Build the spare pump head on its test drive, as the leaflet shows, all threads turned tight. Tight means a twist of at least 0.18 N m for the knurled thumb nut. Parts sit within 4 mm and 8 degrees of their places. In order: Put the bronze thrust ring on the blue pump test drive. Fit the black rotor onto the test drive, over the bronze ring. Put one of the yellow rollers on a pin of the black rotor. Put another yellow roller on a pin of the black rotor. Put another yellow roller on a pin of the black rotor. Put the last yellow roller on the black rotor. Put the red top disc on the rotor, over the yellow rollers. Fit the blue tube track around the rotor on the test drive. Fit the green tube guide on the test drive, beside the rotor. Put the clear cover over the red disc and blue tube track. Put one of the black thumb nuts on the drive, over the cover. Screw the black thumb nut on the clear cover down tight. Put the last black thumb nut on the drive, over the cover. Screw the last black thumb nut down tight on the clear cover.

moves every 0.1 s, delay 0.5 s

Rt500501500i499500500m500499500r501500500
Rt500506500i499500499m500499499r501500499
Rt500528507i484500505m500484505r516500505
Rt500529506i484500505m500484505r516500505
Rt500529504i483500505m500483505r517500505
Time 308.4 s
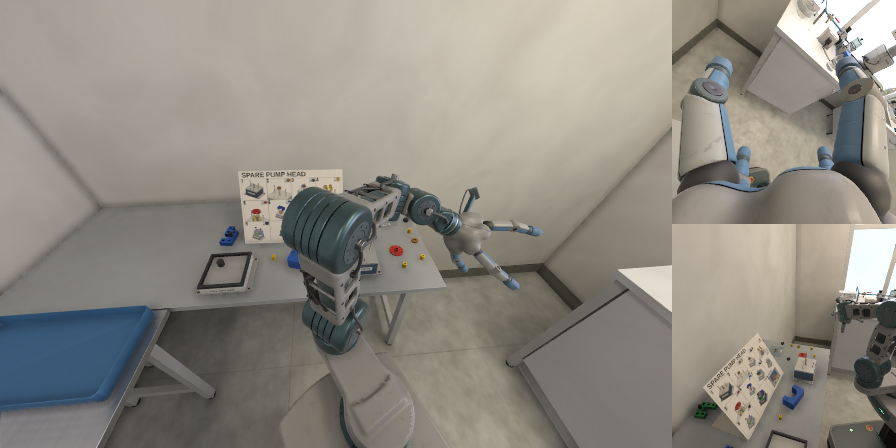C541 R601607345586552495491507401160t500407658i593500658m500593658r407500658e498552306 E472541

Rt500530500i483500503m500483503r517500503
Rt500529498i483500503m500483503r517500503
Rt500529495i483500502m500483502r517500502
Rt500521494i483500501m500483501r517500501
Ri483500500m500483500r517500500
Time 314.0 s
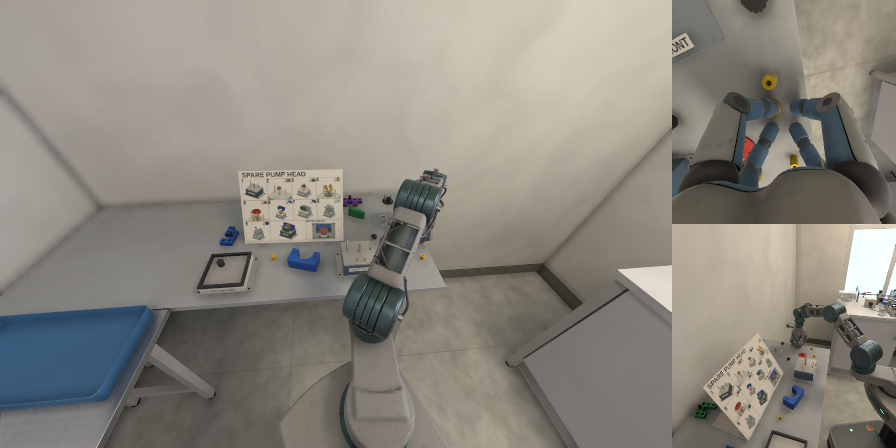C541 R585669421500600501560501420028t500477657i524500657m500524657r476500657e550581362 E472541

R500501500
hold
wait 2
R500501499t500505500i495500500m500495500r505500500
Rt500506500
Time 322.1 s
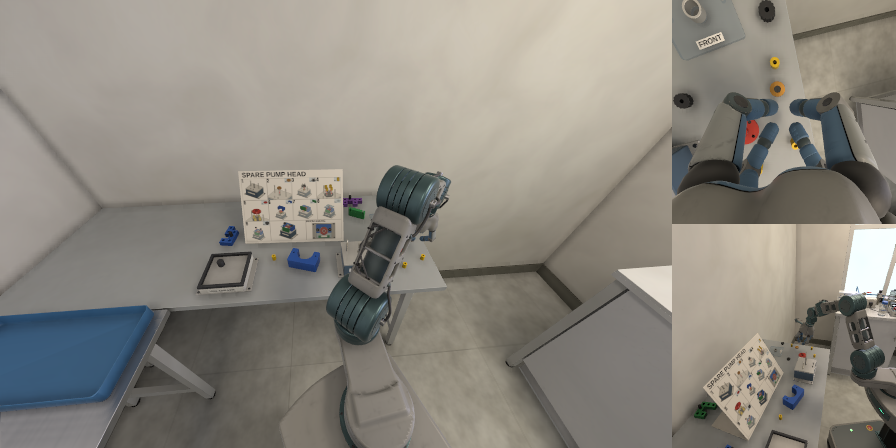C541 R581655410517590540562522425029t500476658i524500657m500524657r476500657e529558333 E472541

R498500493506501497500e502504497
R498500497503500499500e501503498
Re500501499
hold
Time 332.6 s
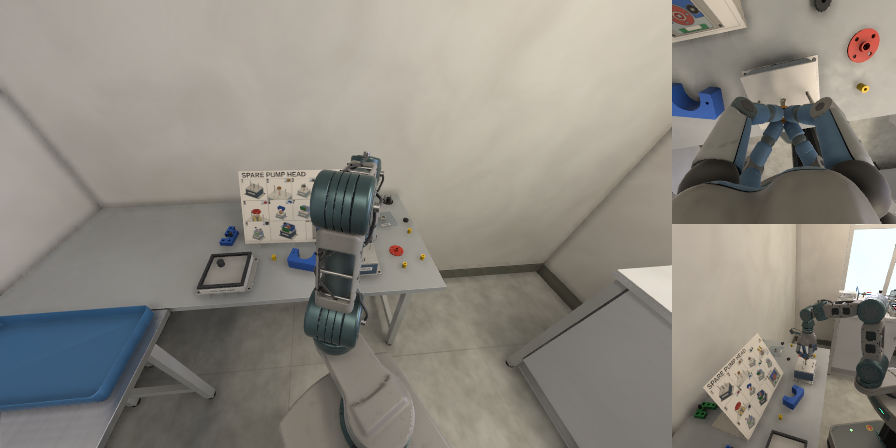C541 R522641390500600500562500421008t500486655i512500655m500513655r486500655e504554324 E472541

R500505500
R500505500
R500505500
R500506500
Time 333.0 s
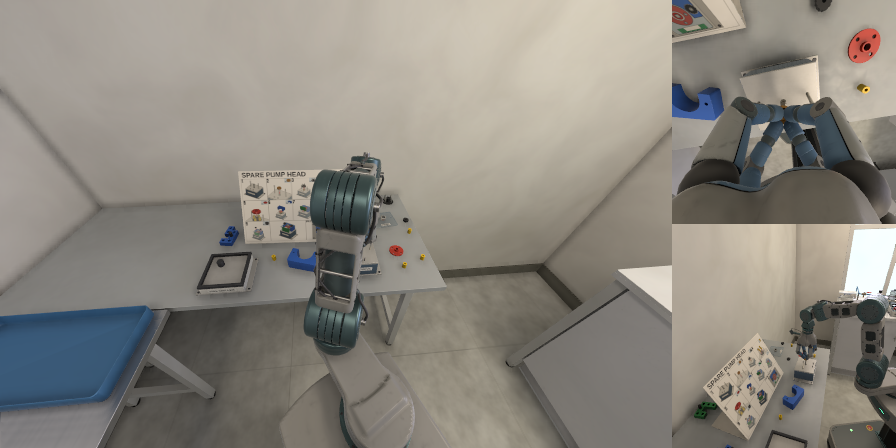C541 R522642390500600500562500421008t500486655i512500655m500513655r486500655e504554324 E472541

R500506500
R500505500
R500506500t500507497i489500494m500489494r511500494
R500507500t500508496i487500493m500487493r513500493
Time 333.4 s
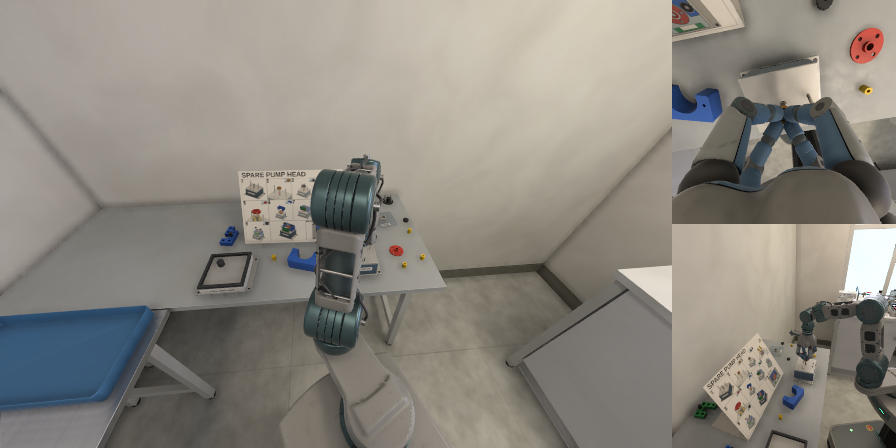C541 R522644390500600500562500421008t500486655i512500655m500513655r486500655e504554325 E472541

R500507500t500509495i486500491m500485491r515500492
R500507500
R500507500
R500507500
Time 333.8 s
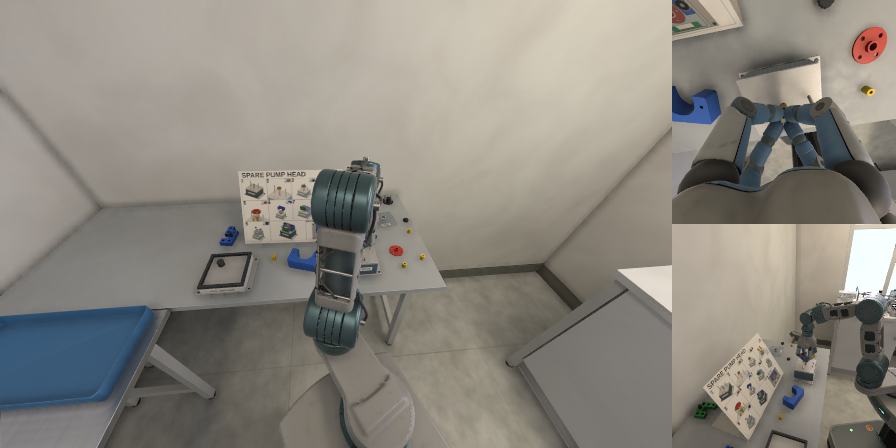C541 R522646390500600500562500421008t500486655i512500655m500513655r486500655e504554325 E472541

R500507500
R500507500
R500506500
R500505500
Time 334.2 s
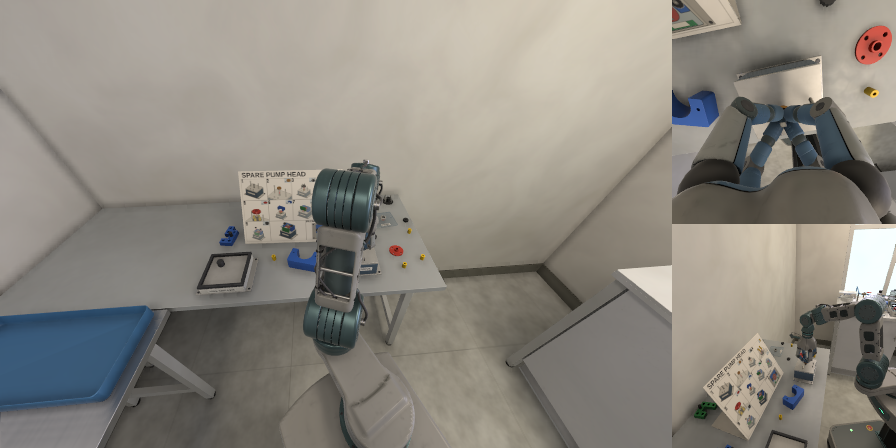C541 R522648390500600500562500421008t500486655i512500655m500513655r486500655e504554326 E472541

hold
R500503500
R500503500
R500503500
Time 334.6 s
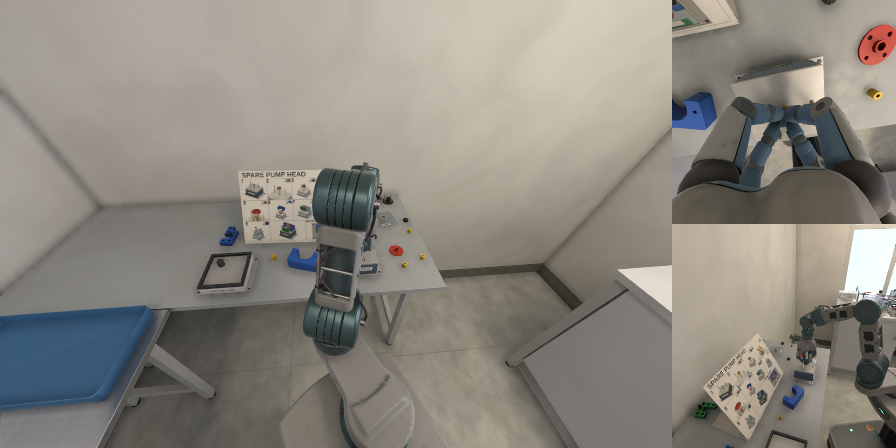C541 R522651390500600500562500421008t500486655i512500655m500513655r486500655e504555327 E472541

hold
hold
R500500500
hold
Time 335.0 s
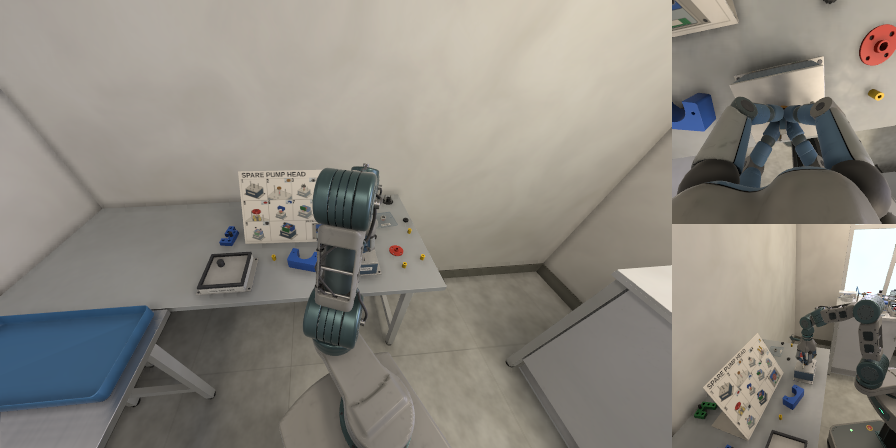C541 R522651390500600500562500421008t500486655i512500655m500513655r486500655e505555327 E472541

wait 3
Rt500506496i489500493m500488493r511500493
Rt500499499i499500498m500499498r502500498
Rt500492502i509500502m500508502r493500502
Rt500490503i512500503m500511503r491500503
Rt500491503i512500504m500512504r489500504
Ri506500502m500506502r494500502
Rt500499500r498500500
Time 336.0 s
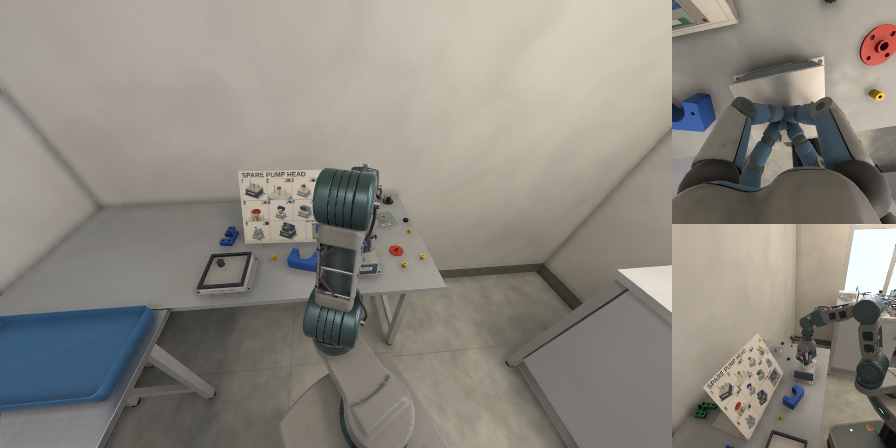C541 R522652390500600500562500421008t500486655i512500654m500513655r485500655e505555327 E472541

hold
hold
R500496500
R500491500
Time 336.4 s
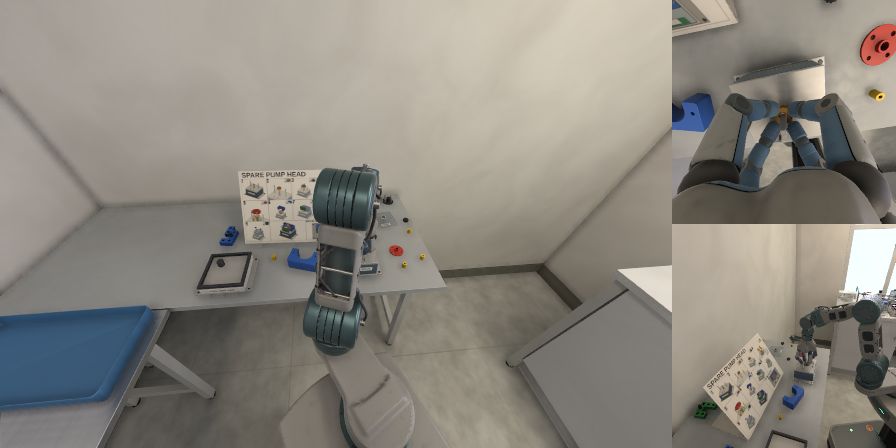C541 R522652390500600500562500421029t500476658i524500657m500524658r476500658e505555327 E472541

R500481500
R498473501501499500500
R490467503506492502500
R480467504512484503500
R470472506519476503500
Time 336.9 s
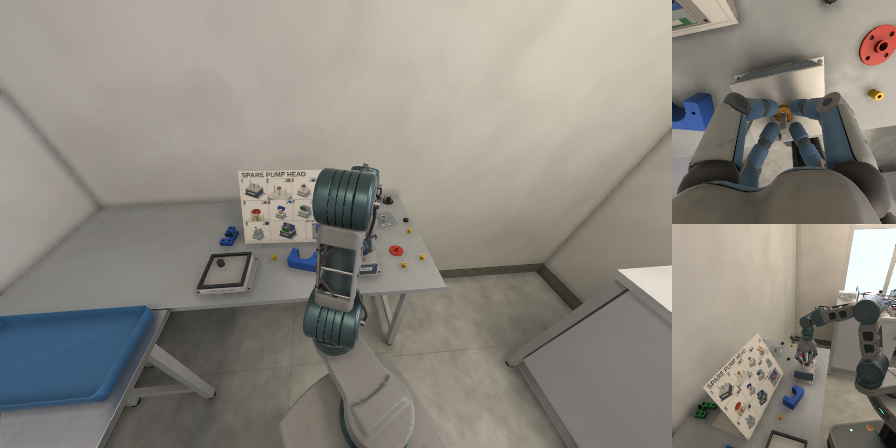C541 R522650390500600500562500421028t500477657i524500657m500524658r476500657e504554326 E472541

R462478508524470502500
R459484509527468499500
R459488510528468497500
R460493510528470494500
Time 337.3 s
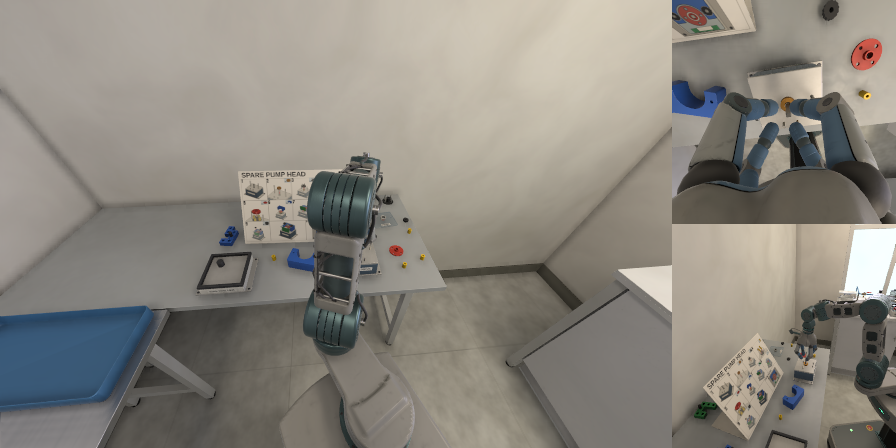C541 R517637391497600509571508430028t500477657i524500657m500524658r476500657e502553318 E472541

R461497510528473492500
R465500508526478492500
R470501507523482492500
R477502506519486492500e492500493
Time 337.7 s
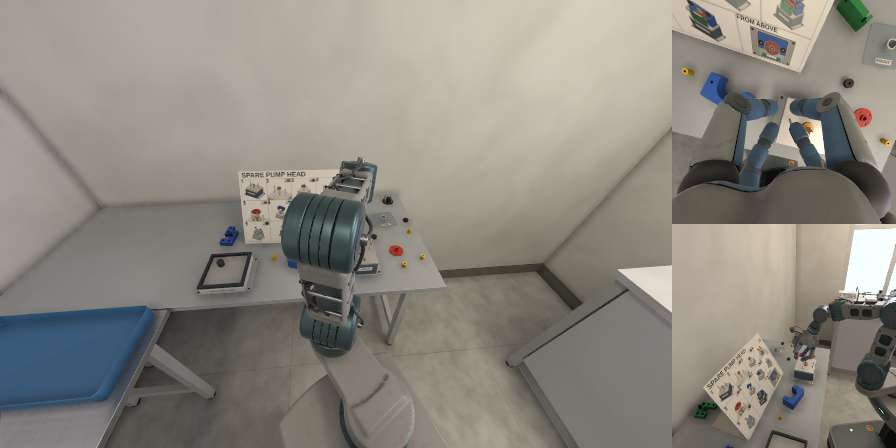C541 R498628397485588546595526482028t500476657i524500657m500524658r476500657e496552301 E472541

R482502504515490493500e491498499
R487502502510493495500e494498501
R494501502506496497500e496499502
R498501501503498499500
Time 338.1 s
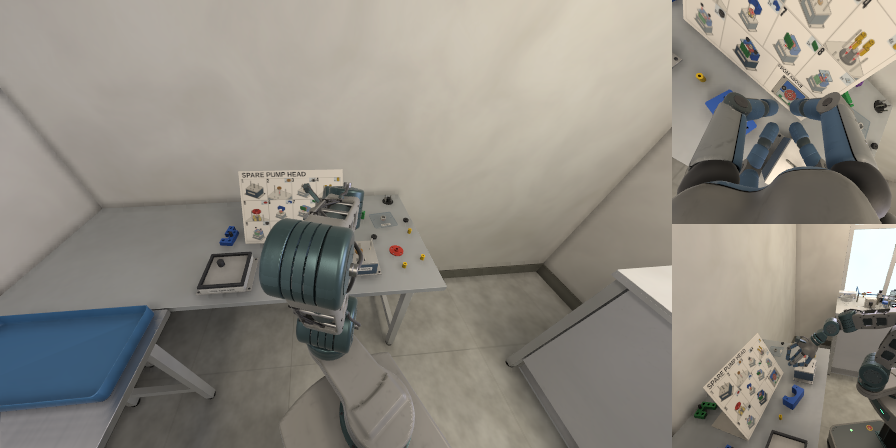C541 R484627401477569569597513520028t500476657i524500657m500524658r476500657e492554292 E472541

hold
hold
hold
hold
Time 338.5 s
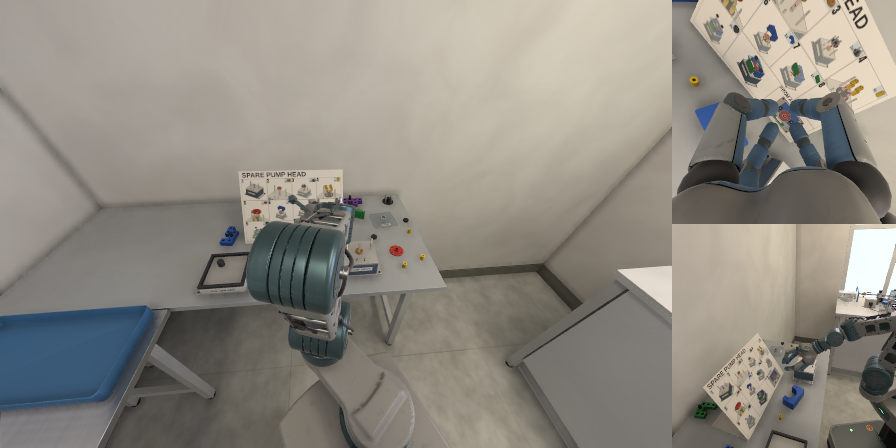C541 R479628402475561575596503529028t500476657i524500657m500524658r476500657e489553291 E472541

B499500496
B498500490
B497500481
B495500474
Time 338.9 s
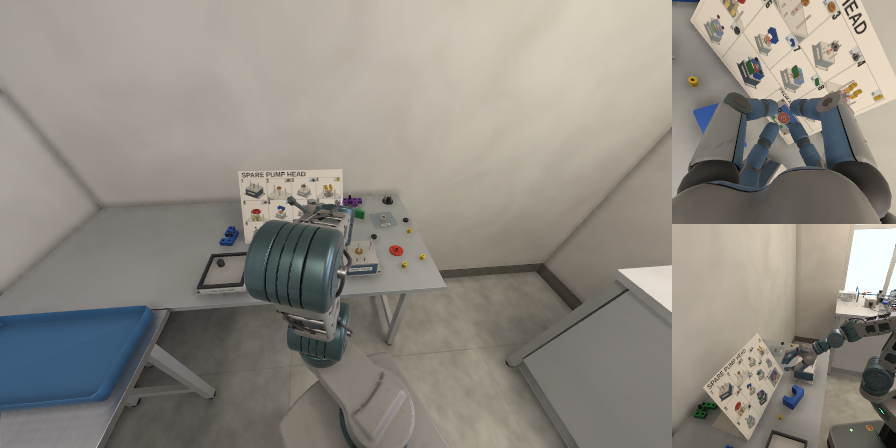C541 R479628402474560576595503530028t500476657i524500657m500524658r476500657e489553292 E472541

R501500501 B493500467
B492500461
B491500454
R500500500500501500500 B490501448
